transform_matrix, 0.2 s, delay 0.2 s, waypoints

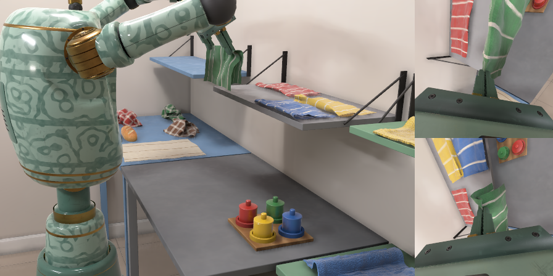R 478 -78 1291, 53 -2 -85, -85 5 -53, 2. L 485 94 1293, 53 -3 -84, -84 4 -54, 2. Base. Camera -147 -1399 1408, 37 89 -26, 92 -38 1
right matrix: -0.048 -0.849 0.527 0.478 -0.999 0.046 -0.017 -0.078 -0.010 -0.527 -0.850 1.291; gripper: 0.002
left matrix: -0.052 -0.843 0.535 0.485 -0.999 0.040 -0.035 0.094 0.008 -0.536 -0.844 1.293; gripper: 0.002
base: 0.000 0.000 0.000

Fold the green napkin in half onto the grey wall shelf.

right matrix: -0.047 -0.738 0.674 0.527 -0.999 0.044 -0.021 -0.078 -0.015 -0.674 -0.739 1.304; gripper: 0.000
left matrix: -0.053 -0.731 0.681 0.533 -0.999 0.033 -0.042 0.093 0.008 -0.682 -0.731 1.306; gripper: 0.000
base: 0.000 0.001 0.000
